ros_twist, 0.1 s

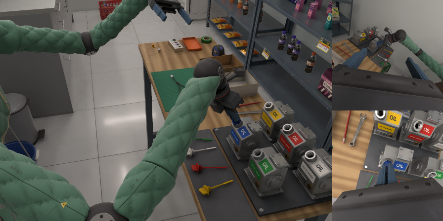R 932 -227 998, 50 0 -86, 41 -88 24, 4. L 817 95 1218, 25 -92 -30, -88 -35 33, 110. Camera 537 -927 1630, 18 77 -62, 97 -23 0

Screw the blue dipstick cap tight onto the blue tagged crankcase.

right_twist: {linear: {x: 0.000, y: 0.001, z: 0.000}, angular: {x: 1.00, y: -0.01, z: -1.79}}
right_gripper: {position: 0.000}
left_twist: {linear: {x: 0.000, y: 0.001, z: 0.000}, angular: {x: 0.00, y: 0.00, z: 0.00}}
left_gripper: {position: 0.110}
